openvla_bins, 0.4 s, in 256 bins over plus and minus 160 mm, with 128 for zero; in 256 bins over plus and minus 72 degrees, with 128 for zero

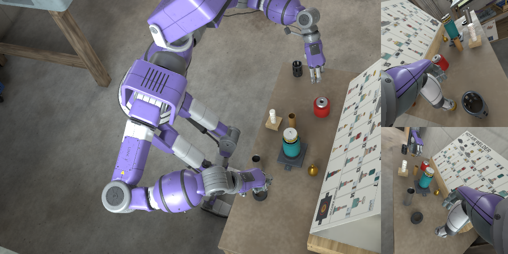R 202 194 1452, 24 52 82, 89 -46 3, 58, tips 15 10 124, 24 84 126, 6 83 125, -10 40 66. L 476 -208 1783, 23 54 81, -11 -81 58, 58, tips 15 -10 124, 24 -83 125, 6 -83 126, -10 -40 66. Base. Camera 1527, -23 -52 -82

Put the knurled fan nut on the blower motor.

128 128 128 128 128 128 155 128 128 128 128 128 128 128 128 128 128 128 128 138 116 147 127 127 126 154 128 128 128 128 128 128 128 128 128 128 128 128 128 128 128
